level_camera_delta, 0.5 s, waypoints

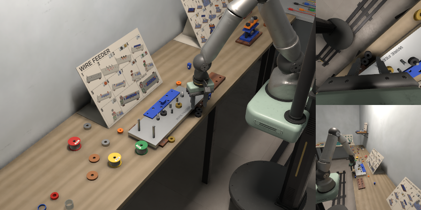R 179 1137 1405, 0 100 0, -95 0 -31, 46. Base. Camera 1201, 0 63 78, 100 0 0

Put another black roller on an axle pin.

R502549499500500500500
